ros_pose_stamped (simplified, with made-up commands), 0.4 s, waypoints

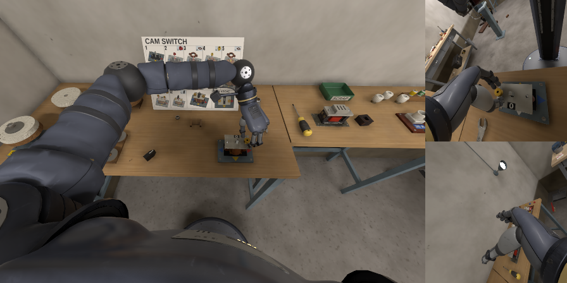R 358 -443 1327, 90 43 -4, 43 -90 0, 96, tips 15 -12 123, 21 106 124, 4 106 125, -13 107 122, -28 104 102. L 451 -29 948, 0 1 -100, 70 71 0, 28, tips 15 -26 124, 24 -68 125, 7 -69 126, -10 -41 59, -22 -40 53. Head 14 56. Camera 120 17 1395, 54 13 -83, 24 -97 0
right_pose: {position: {x: 0.3583, y: -0.4432, z: 1.3273}, orientation: {x: -0.704, y: -0.160, z: -0.675, w: 0.153}}
right_gripper: {position: 0.0960}
right_thumb: {thumb_x: 0.0149, thumb_y: -0.0120, thumb_z: 0.1231}
right_index: {index_x: 0.0211, index_y: 0.1056, index_z: 0.1242}
right_middle: {middle_x: 0.0039, middle_y: 0.1063, middle_z: 0.1253}
right_ring: {ring_x: -0.0125, ring_y: 0.1067, ring_z: 0.1216}
right_little: {little_x: -0.0282, little_y: 0.1044, little_z: 0.1022}
left_pose: {position: {x: 0.4513, y: -0.0289, z: 0.9484}, orientation: {x: -0.378, y: -0.926, z: -0.003, w: 0.002}}
left_gripper: {position: 0.0278}
left_thumb: {thumb_x: 0.0153, thumb_y: -0.0256, thumb_z: 0.1241}
left_index: {index_x: 0.0240, index_y: -0.0681, index_z: 0.1251}
left_middle: {middle_x: 0.0071, middle_y: -0.0686, middle_z: 0.1256}
left_ring: {ring_x: -0.0096, ring_y: -0.0408, ring_z: 0.0587}
left_little: {little_x: -0.0220, little_y: -0.0404, little_z: 0.0525}
head: {pan: 0.242, tilt: 0.978}

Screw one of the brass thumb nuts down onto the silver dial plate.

right_pose: {position: {x: 0.3578, y: -0.4436, z: 1.3271}, orientation: {x: -0.704, y: -0.160, z: -0.675, w: 0.153}}
left_pose: {position: {x: 0.4497, y: -0.0292, z: 0.9482}, orientation: {x: -0.016, y: -1.000, z: -0.004, w: -0.001}}
left_gripper: {position: 0.0292}
left_thumb: {thumb_x: 0.0153, thumb_y: -0.0242, thumb_z: 0.1241}
left_index: {index_x: 0.0240, index_y: -0.0690, index_z: 0.1250}
left_middle: {middle_x: 0.0061, middle_y: -0.0686, middle_z: 0.1256}
left_ring: {ring_x: -0.0096, ring_y: -0.0407, ring_z: 0.0627}
left_little: {little_x: -0.0215, little_y: -0.0389, little_z: 0.0586}
head: {pan: 0.240, tilt: 0.978}
